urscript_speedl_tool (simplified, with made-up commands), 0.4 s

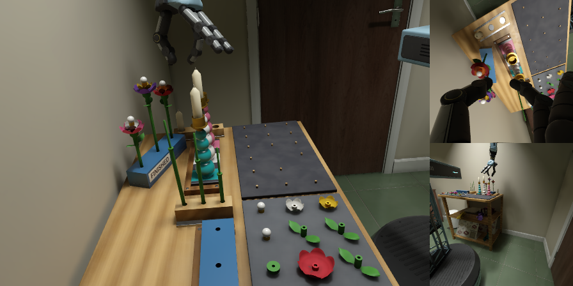R -104 170 842, -4 98 -20, 89 -6 -46, 35, tips 0 -31 175, 30 123 159, 0 28 178, -30 124 157. Base. Camera 1252, -4 46 89, 100 10 0

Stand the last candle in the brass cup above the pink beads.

speedl(in_tool([0.127, -0.139, 0.112, -0.04, 0.03, -0.23]), a=5)
rq_move(196)
set_thumb([0.000, 0.000, 0.000])
set_index([0.000, 0.000, 0.000])
set_middle([0.000, 0.000, 0.000])
set_ring([0.000, 0.000, 0.000])
set_base([0.000, 0.000, 0.000])
